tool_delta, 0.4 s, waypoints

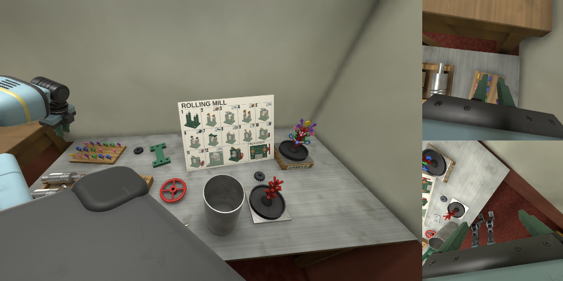R 462 138 113, 0 100 0, 81 0 -59, 110. L -650 378 492, -44 90 3, 5 -1 100, 21. Base. Head 36 41. Camera 522, 0 66 75, 100 0 0

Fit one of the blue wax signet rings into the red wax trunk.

R500500500 L457500594497501501500 B500500500
